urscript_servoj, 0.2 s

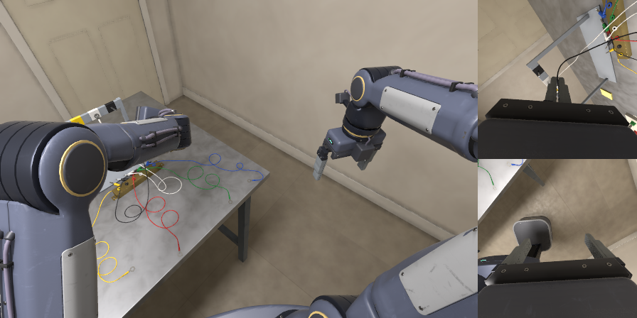R joints 9 2 -5 103 -20 71 -8, 366 -358 1069, 0 0 -100, 0 -100 0, 110. L joints -35 51 -16 83 -87 60 -15, 659 133 1063, 70 58 -41, -66 32 -68, 3. Torso joints 528. Camera 49 -22 1540, 65 -17 -74, -26 -97 0
servoj([0.1586, 0.0364, -0.0805, 1.8046, -0.3565, 1.2357, -0.1314]) # right
rq_move(0) # right
servoj([-0.6185, 0.8915, -0.2708, 1.4435, -1.5156, 1.0429, -0.2644]) # left
rq_move(247) # left
set_torso([0.528])

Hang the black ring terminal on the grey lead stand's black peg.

servoj([-0.6078, 0.9144, -0.3207, 1.4452, -1.6666, 0.9587, -0.5577]) # left
rq_move(255) # left
